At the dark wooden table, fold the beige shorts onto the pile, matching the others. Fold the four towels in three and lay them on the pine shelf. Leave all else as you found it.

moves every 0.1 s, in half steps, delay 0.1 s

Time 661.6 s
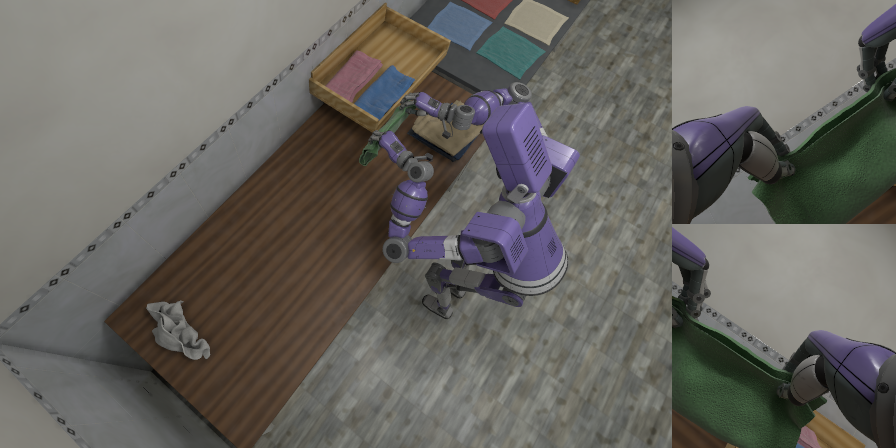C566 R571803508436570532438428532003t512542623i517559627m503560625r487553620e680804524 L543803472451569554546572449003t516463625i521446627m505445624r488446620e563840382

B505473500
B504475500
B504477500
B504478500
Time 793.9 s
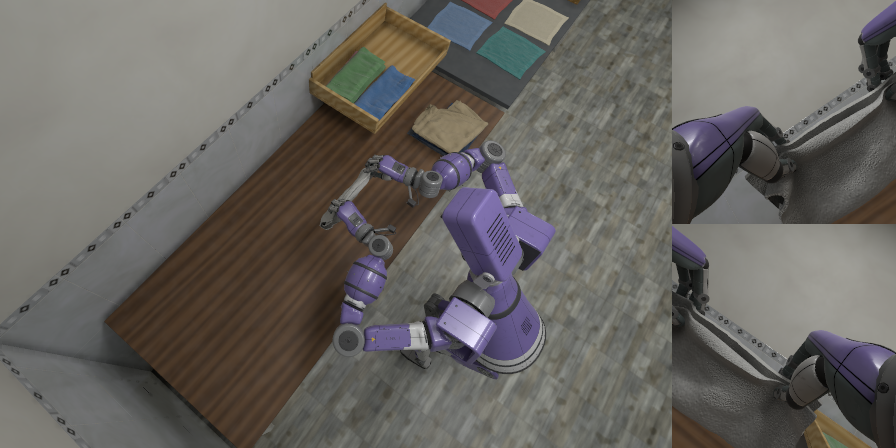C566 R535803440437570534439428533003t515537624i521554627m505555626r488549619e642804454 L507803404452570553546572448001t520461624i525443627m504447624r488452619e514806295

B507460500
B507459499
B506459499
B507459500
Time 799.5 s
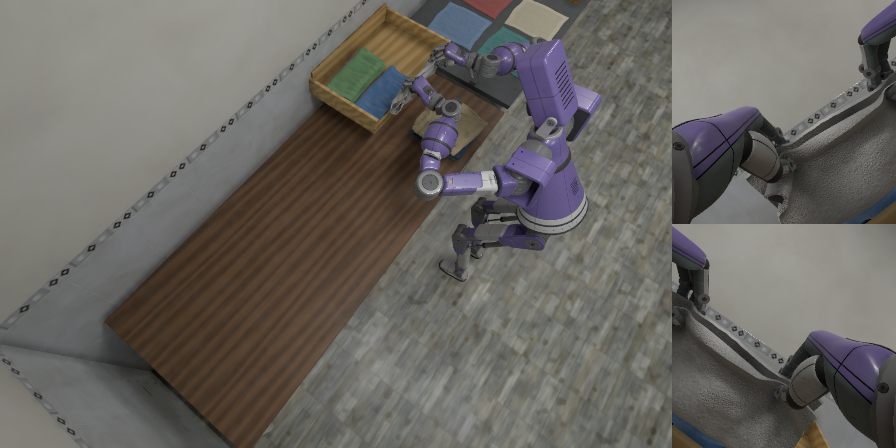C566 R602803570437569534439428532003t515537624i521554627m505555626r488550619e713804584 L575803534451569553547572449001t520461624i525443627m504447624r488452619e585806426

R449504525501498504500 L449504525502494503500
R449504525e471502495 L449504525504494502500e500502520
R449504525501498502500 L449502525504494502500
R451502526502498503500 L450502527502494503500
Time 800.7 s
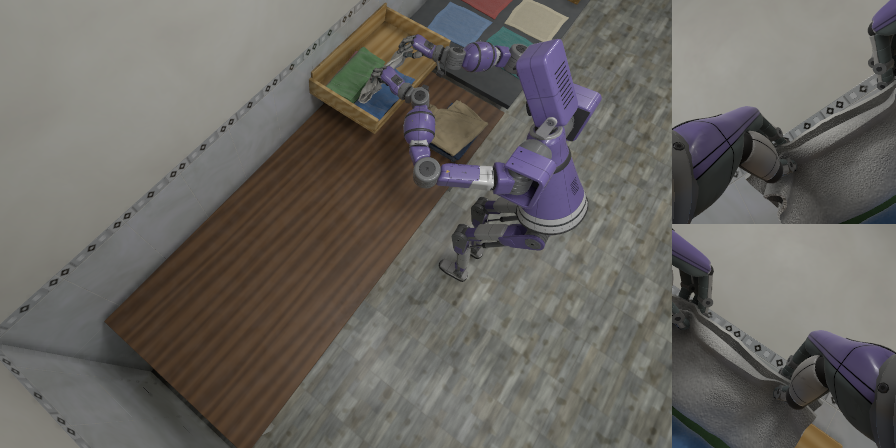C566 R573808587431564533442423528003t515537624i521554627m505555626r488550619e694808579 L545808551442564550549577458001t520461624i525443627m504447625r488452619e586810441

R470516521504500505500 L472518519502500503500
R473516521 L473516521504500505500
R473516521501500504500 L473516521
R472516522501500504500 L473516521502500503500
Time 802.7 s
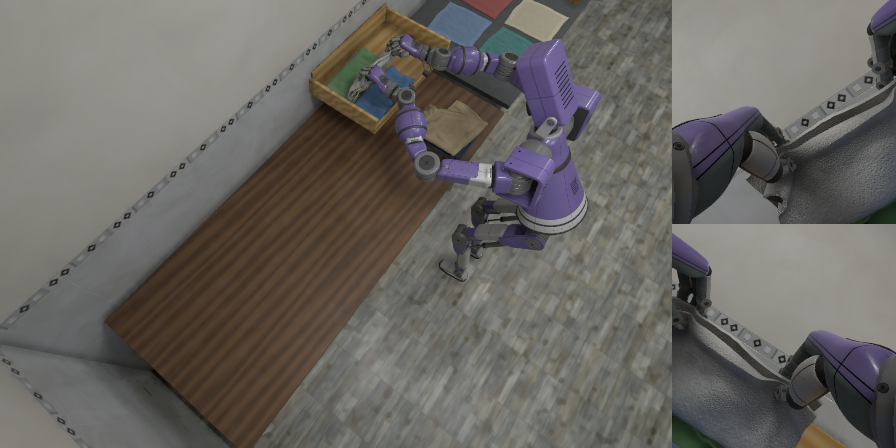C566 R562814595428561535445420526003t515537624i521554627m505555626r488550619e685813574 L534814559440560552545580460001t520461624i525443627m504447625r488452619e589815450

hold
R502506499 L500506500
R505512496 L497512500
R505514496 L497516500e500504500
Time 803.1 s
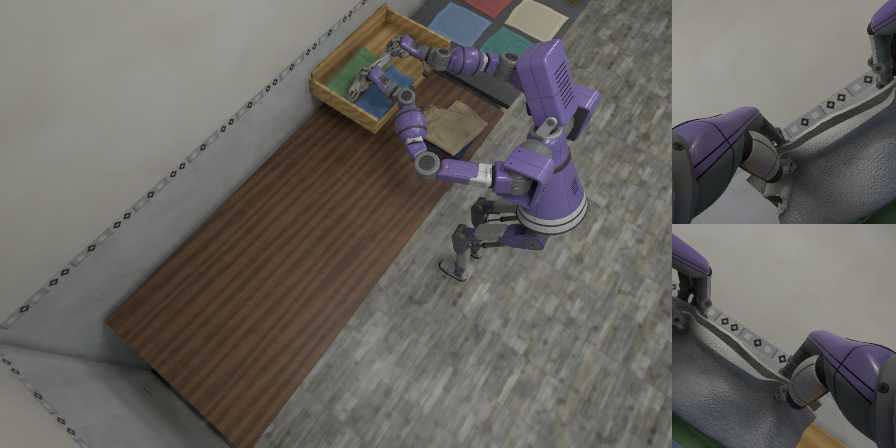C566 R562815594428561535445420526003t515537624i521554627m505555626r488550619e685814574 L534815559440560552545580460001t520461624i525443627m504447625r488452619e589815450

R505512496 L497516500e500504497
R505512493 L500516497e500508497
R508514494 L505518496e501510494
R506514495 L506516495
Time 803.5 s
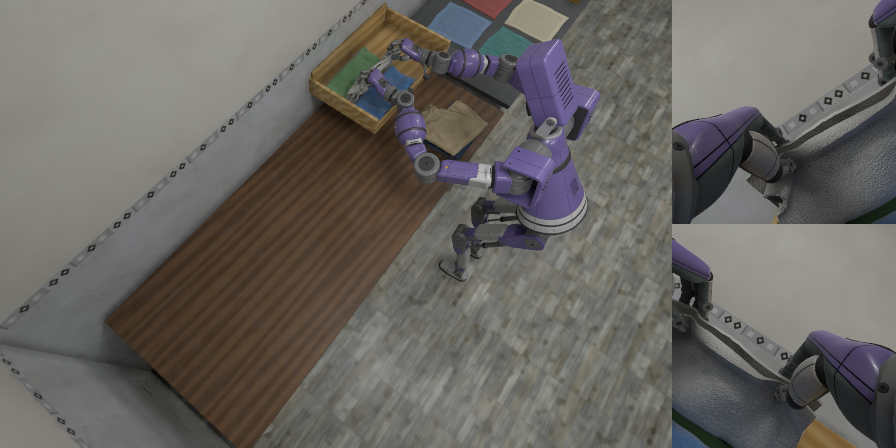C566 R564818593428561535445420526003t516537624i521554627m505555626r488550619e686817574 L534819558440560552546580460001t520461624i525443627m504447625r488452619e589817450

R508514494 L508516494
R509516493e511504504 L509516493499500498500
R514520492498500497500e513500507 L513518490498500497500
R514518489498500494500 L514518489496500495500
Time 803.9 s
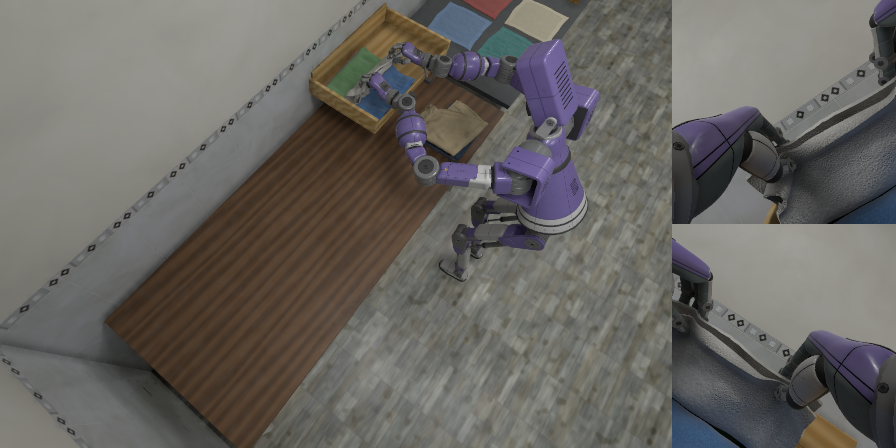C566 R565821592429561535445421527003t515537624i521554627m505555626r488549619e688818574 L536822557440561552546579460001t520461624i525443627m504447625r488452619e589819448

R514520489498500494500 L516518488496500495500
R514518489498500494500 L516516488496500495500
R514518489497500492500 L514518489495500494500
R514518489495500494500 L516516488493500495500
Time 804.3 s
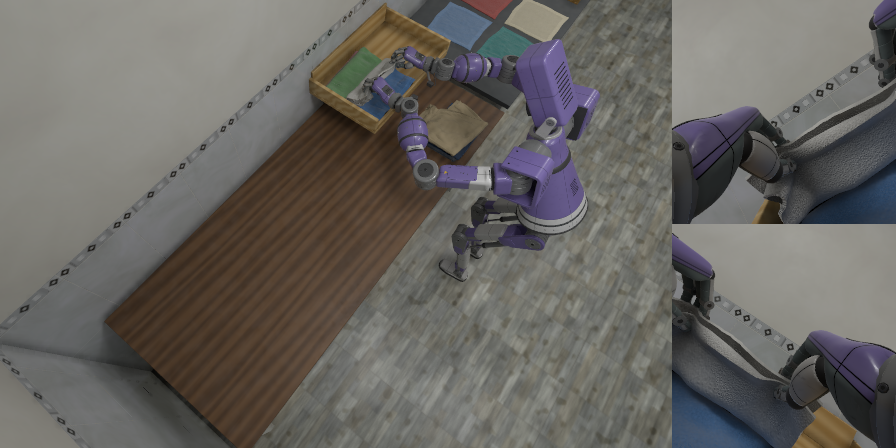C566 R569826589432565533442424528003t516537624i521554627m505555626r488549619e690819575 L540826554443565550549576458001t520461624i525443627m504447625r488452619e589820445

R516516488495500491500 L517516486492500493500
R516516488495500491500 L519516485494500492500
R517516486495500491500 L519514485494500492500
R517518486494500489500 L517516486493500491500e496490488
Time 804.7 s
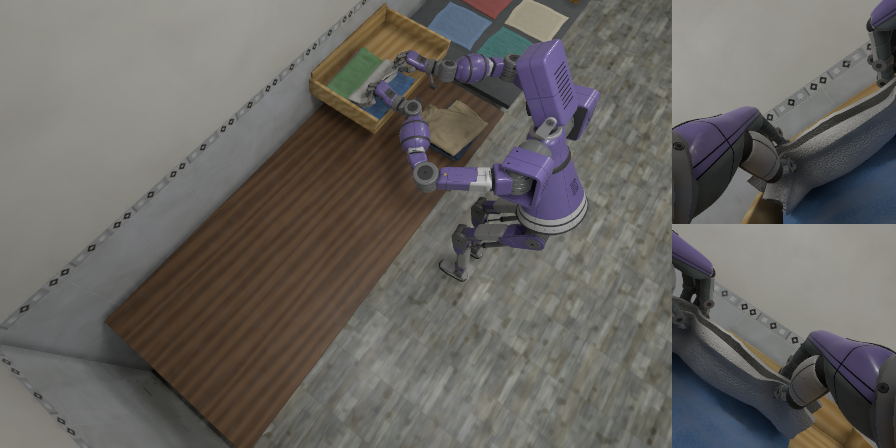C566 R573830586437571531436429531003t515537624i521554627m505555626r488549619e693818577 L544830551447571546553571454001t520461624i525443627m504447624r488452619e588820441

R516516488494500489500 L517516486493500491500
R517516486496500488500 L519514485493500491500
R519516485496500488500 L520516484491500492500
R519514485494500489500 L522514485491500492500
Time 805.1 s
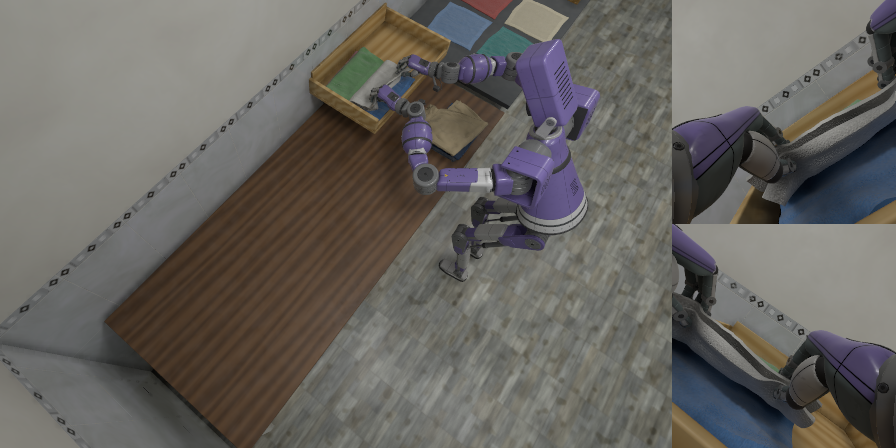C566 R577834583443577528431436534003t515537624i521554627m505555626r488549619e695817578 L549834547451577542558564450001t520461624i525444627m504447624r488452619e588819439

R517514486494500489500 L519514485493500491500
R517514486494500489500 L519514485493500491500i494521491
R517512486494500489500e507486505 L517514486493500491500
R511508491 L511508491495500494500
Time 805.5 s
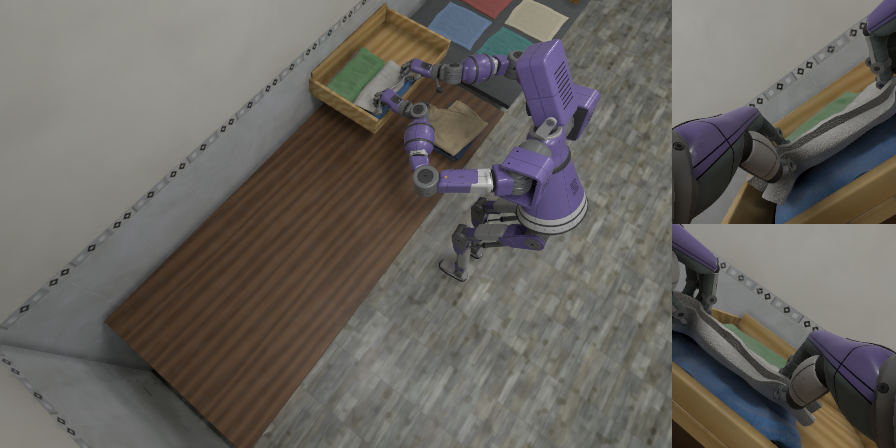C566 R580837580448582525427443536003t515537624i521554627m505554625r488549619e697816579 L553837544456581538562558447001t520462624i525444627m504447624r488452619e587818437

hold
Lt500469485
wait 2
Rt503530486m500491495 Lt499470486r500499501
Rt502519492i499487495m500498497r500507502 Lt498481492i495512495m500500499r499493502
Rt500497499i500506499m499512500r499519503 Lt496504499i496495499m500488501r499485502
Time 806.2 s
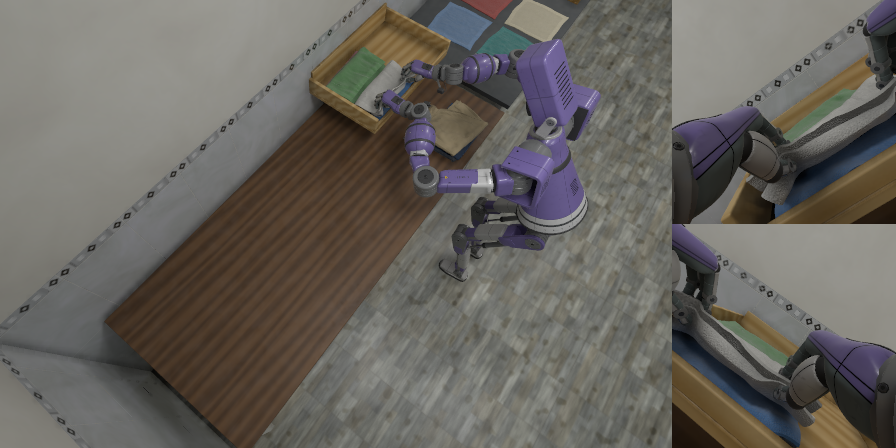C566 R581838579450583524426444537003t515537624i521554627m504554625r488550620e697815579 L554838544458583537563556446001t520462624i525444627m504447624r488451620e587818437

R500498500t499482501i499519499m500519500r500523502 Lt496520501i498484500m500483501r499475502
Rt499479501i498519499m500517500r500516500 Lt497523501i498481499m500479501r500480500
Rt500481500i499520497m500513500r500510499 Lt498520500i498483498m500485500
Rt500493500i500508499m500505500r500506500 Lt499507499i499493499m500492500r500494500
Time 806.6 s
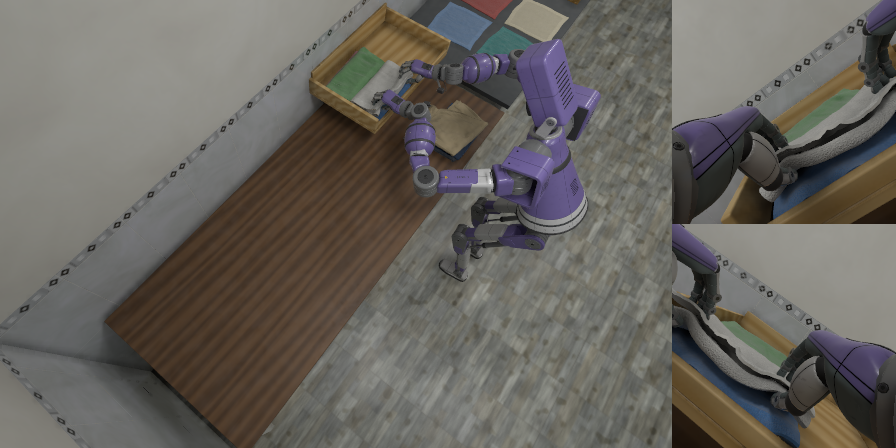C566 R581838579450583524426444537032t515523625i521569626m504571625r487571622e697815579 L554838544458583537563556446031t516477625i522430626m504431625r487429622e587818437

Rt500499500i500502500r500504500 Lt500501500m500498500r500497500
Lt500498500
Ri500498500 Li500501500
Rt500501500
L500498500
hold
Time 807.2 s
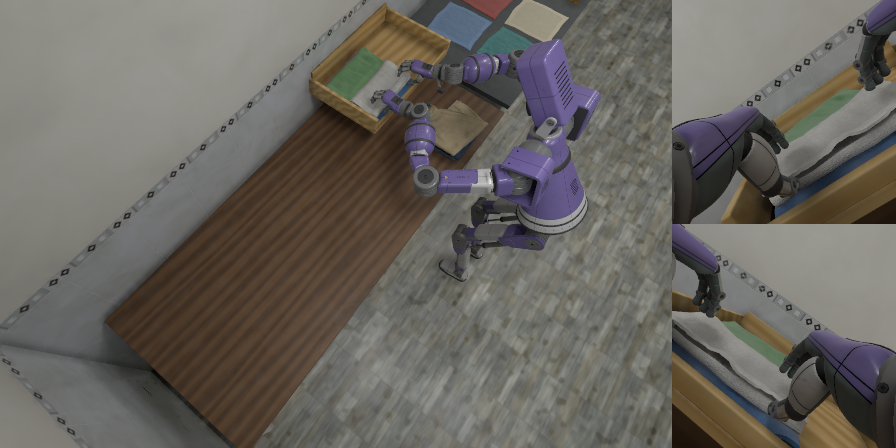C566 R581837579450583524426444537044t515517624i521576625m504576625r487577622e697815579 L554838544458583537563556446044t515483624i521423625m504423625r487423621e587818437

hold
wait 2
R500498500 L500498500
hold
hold
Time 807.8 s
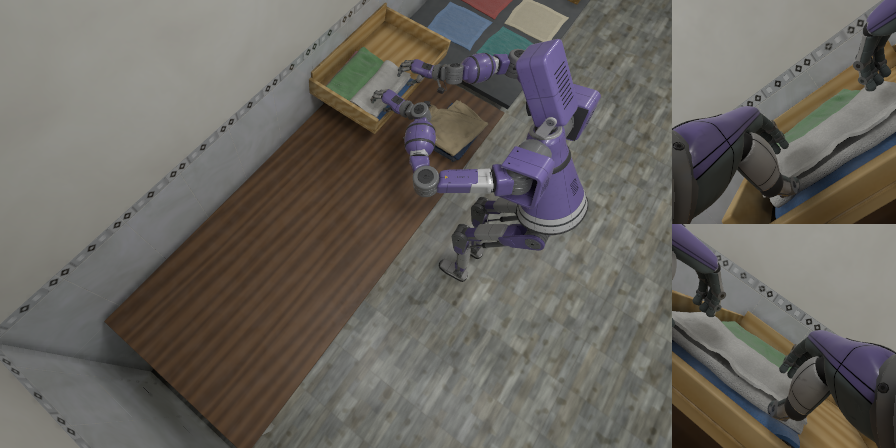C566 R581837579450583524426444537044t515517624i521576625m504576625r487577622e697815579 L554837544458583537563556446044t515483624i521423625m504423625r487423621e587818437

hold
L500498500
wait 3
R505496496 L505498496
R509494493500500497500 L509496493499500498500
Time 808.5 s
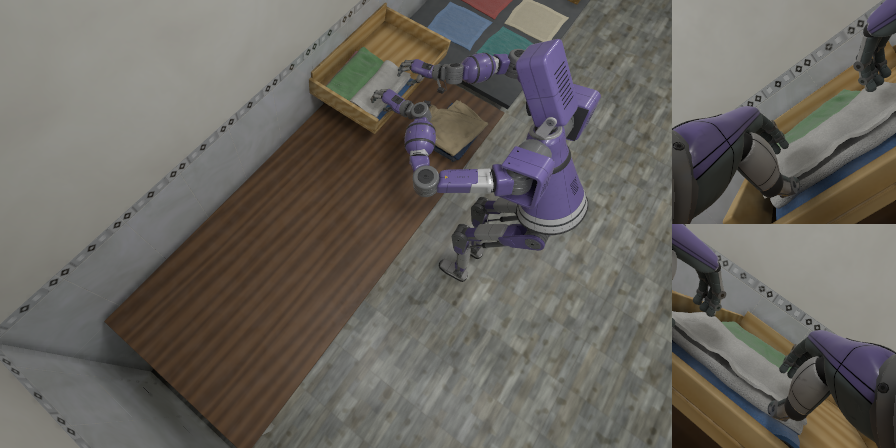C566 R582837579450583524426444537044t515517624i521576625m504576625r487577622e697815579 L554837543458583537563556446044t515483624i521423625m504423625r487423621e587818436

R511494491499500496500 L511494491498500497500
R511496491 L511494491496500498500
R511494491499500498500 L511496491
R513492490498500497500 L511492491498500497500e497488492
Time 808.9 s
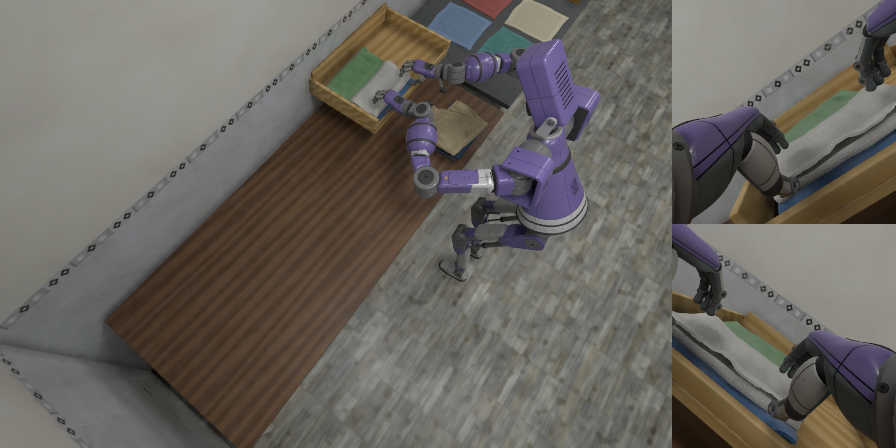C566 R584836577451584524425446537044t515517624i521576625m504576625r487577622e699813580 L556836542459584535564554445044t515483624i521423625m504423625r487423621e587817435

R516484488498500497500 L514484489e495482491
R519476485499500496500 L519476485498500497500
R519472485498500494500 L520472484496500495500
R520470484 L520470484496500495500
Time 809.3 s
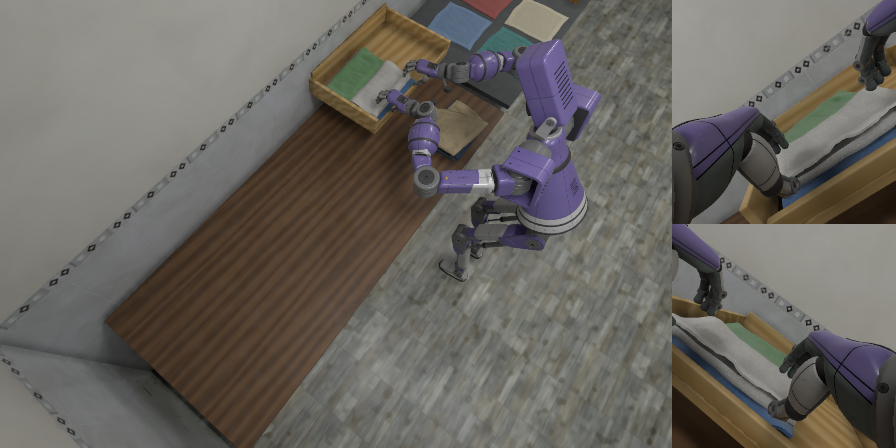C566 R587833575453585523423448537044t515517624i521576625m504576625r487577622e700812581 L559833539460585534565552444044t515483624i521424625m504423625r487423621e586814434

R520472484498500497500 L520472484498500497500
R522472485498500494500e509474505 L519472482498500497500
R531470488497500492500e519470508 L519468472496500495500
R544466491497500492500e527472509 L519464460495500494500
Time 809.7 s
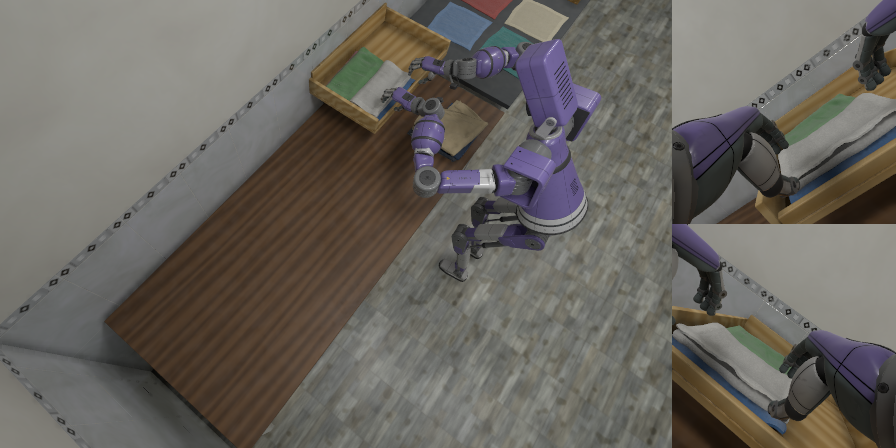C566 R593826571457588521421452538044t515517624i521576625m504576625r487577622e703805582 L564826535463587532566549443044t515483624i521424625m504423625r487423621e586809431

R551462493497500492500e533474510 L520462451493500495500
R552462492497500492500e535474508 L520464451493500495500
R551462493497500492500e533476507 L519464452495500494500
R546466494498500494500e532476505 L517466456495500494500
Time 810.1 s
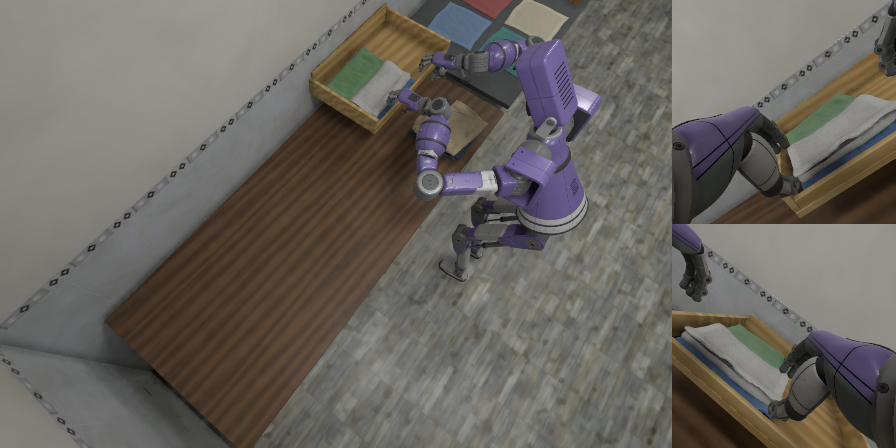C566 R603819569461590519419456539044t515517624i521576625m504576625r487577622e708801584 L568819525466590529568544441044t515483624i521424625m504423625r487423621e585805425

R528480496 L510480474
R507494499499500498500 L502494493
L498500501499500498500
hold
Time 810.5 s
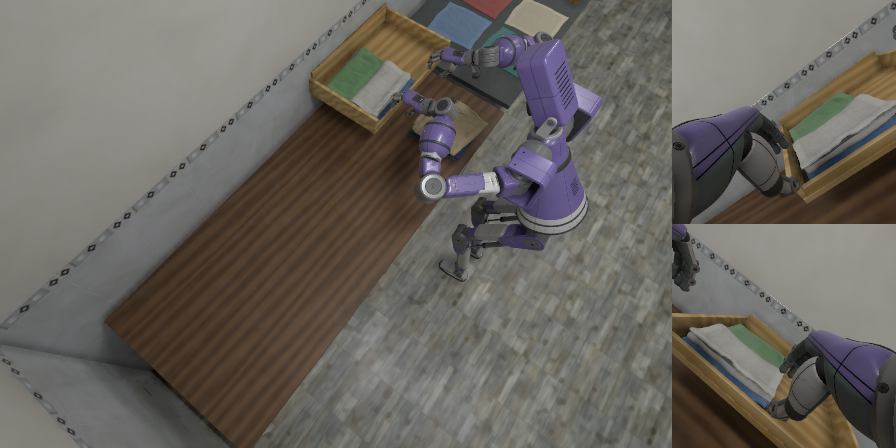C566 R609814568463591518418459540044t515517624i521576625m504576625r487577622e713798584 L571814519469591527569541440044t515483624i521424625m504423625r487423621e586802421

hold
R528500519500494500500t500497500i500503500m500503500r500503500 L505500478500506500500t500503500i500497500m500497500r500497500
R554502539500488500500t500491500i500509500m500509500r500508500 L509500457500510500500t500509500i500491500m500492500r500491500
R566504548500486500500t500486500i500514500m500514500r500514500 L514500446499510498500t500514500i500486500m500486500r500486500
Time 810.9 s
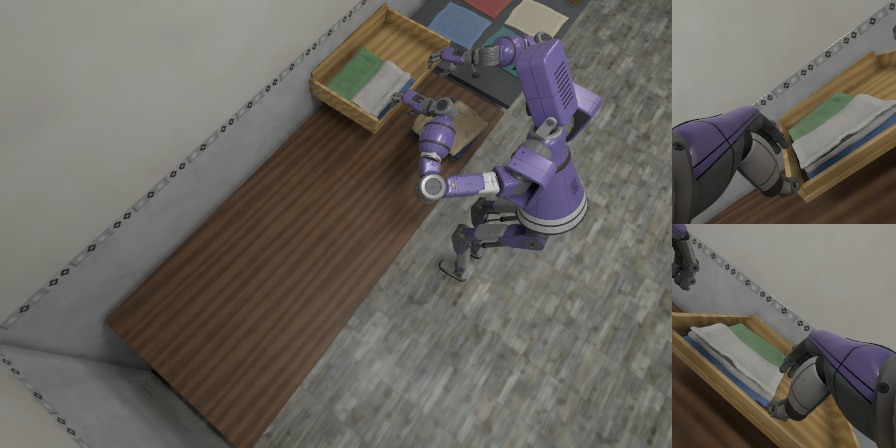C566 R613814572463591517417459538047t515516624i521578625m504578625r487579622e721799585 L571814516470591527568541438047t515484624i521422625m504422625r487422621e587802415

R563502545500488500500t500483500i500517500m500516500r500516500 L513500449499510498500t500517500i500484500m500483500r500484500
R561504546500488500500t500482499i500517500m500517500r500514500 L509500450499512498500t501515501i500484500m500482500r500484500
R560504544499486498500t500484498i500513499m500516500r500516500 L509502450499512498500t501516499i500485499m500484500r500487500
R563502547500486500500i500507500m500511500 L510500449499512498500t500511498
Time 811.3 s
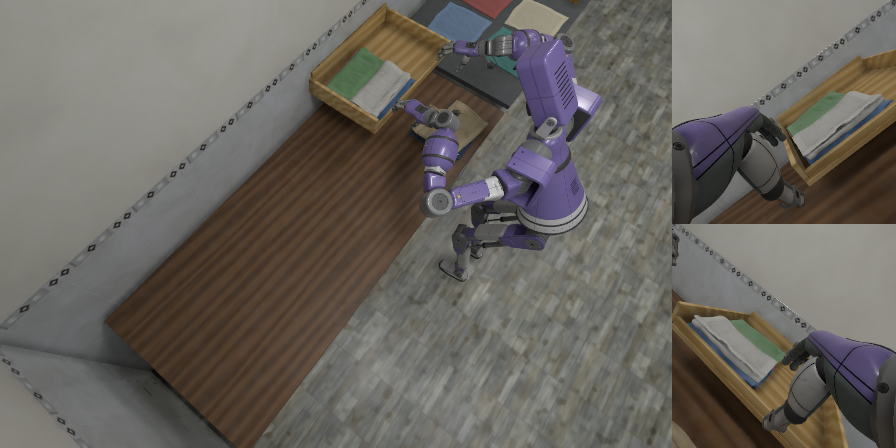C566 R627815581461591513413459529088t515496624i521599625m504598625r487597622e741800583 L574814505473592529562540433088t515504625i521401626m504401626r487402622e591802400

R561504546500488500500i500505499 L512500450499510498500t500506498r500494500
R563504547499488498500t500498500 L510500449499510498500r500496500
R561504546499488498500 L510500449499510498500
R563504547500488500500 L510500449499512498500
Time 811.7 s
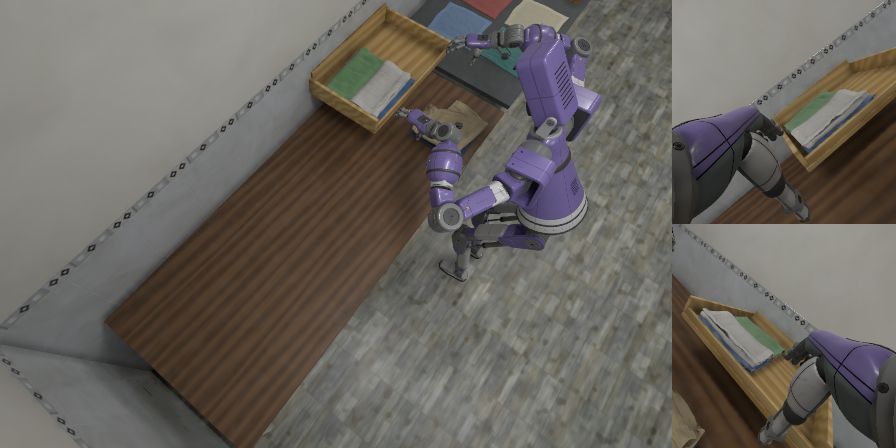C566 R639816590460591510411459521096t515488623i521605624m504606625r487606622e752800579 L576814495476592531557539428096t515512623i521395624m504394626r487394622e596801390

R561504546500486500500 L512498450499512498500
R561504546500486500500 L510500449499510498500
R557504544500488500500 L509502453499510498500
R535502526500492500500 L505500471
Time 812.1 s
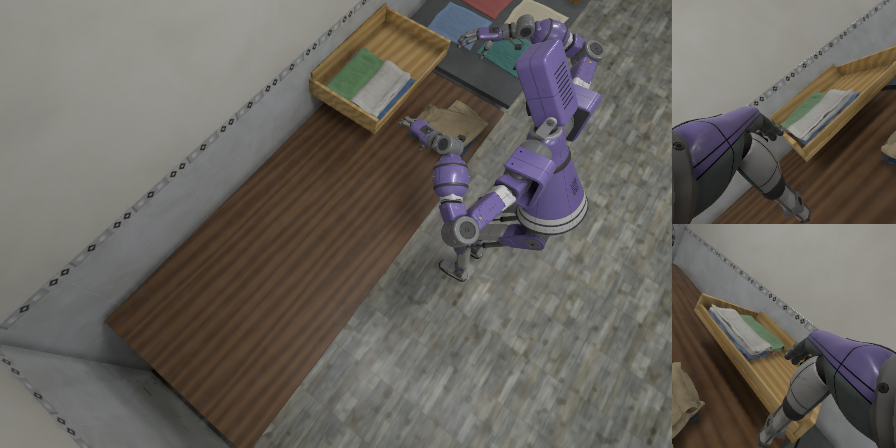C566 R652816600459591506410459513096t515488623i521606624m504606625r487606622e763799574 L579814484479592532551538423096t515512623i521395624m504394626r487393622e607798377

R511500507
hold
hold
L502500499
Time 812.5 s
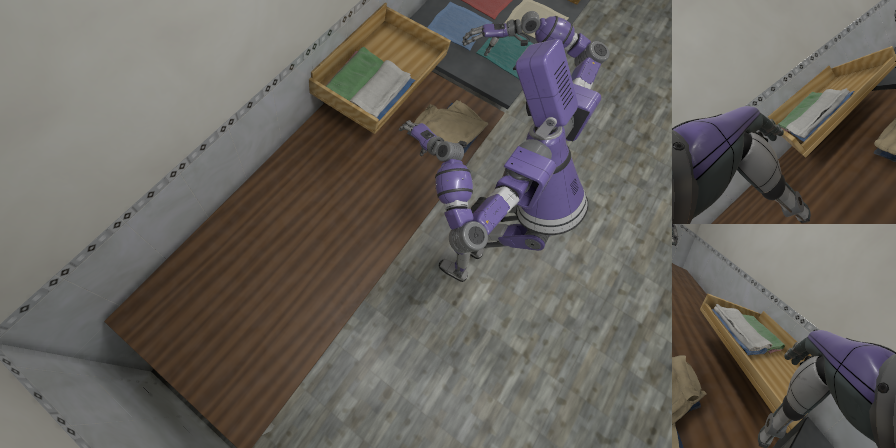C566 R657817604459591504409459509096t515488623i521606624m504606625r487606622e765798573 L579814480480593532549538422096t515512623i521395624m504394626r487393622e611797373

hold
R500502500
hold
hold
